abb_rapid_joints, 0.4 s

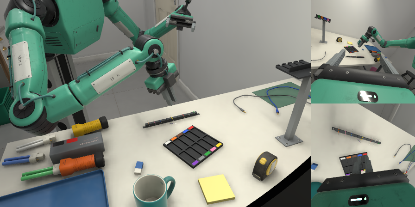R joints 41 45 -39 111 58 -92 70, 590 -254 127, 26 18 -95, 40 87 27, 12. L joints 20 34 -9 113 110 -66 140, 535 151 277, 15 -99 -7, -97 -16 20, 110. Torso joints 656. Camera 762 -899 542, -28 79 -54, 95 30 -6
T_ROB_R: MoveAbsJ [40.8,45.3,-38.8,110.5,58.4,-92.1,70.2], vmax, fine, tool0;
T_ROB_R: g_MoveTo 11.6;
T_ROB_L: MoveAbsJ [19.5,33.7,-8.7,112.8,110.4,-66.2,139.9], vmax, fine, tool0;
T_ROB_L: g_MoveTo 110.0;
Set_torso [656.4];

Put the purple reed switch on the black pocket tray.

T_ROB_R: MoveAbsJ [50.2,36.8,-50.8,97.2,59.0,-100.5,46.5], vmax, fine, tool0;
T_ROB_L: MoveAbsJ [19.5,33.7,-8.7,112.9,110.4,-66.2,139.9], vmax, fine, tool0;
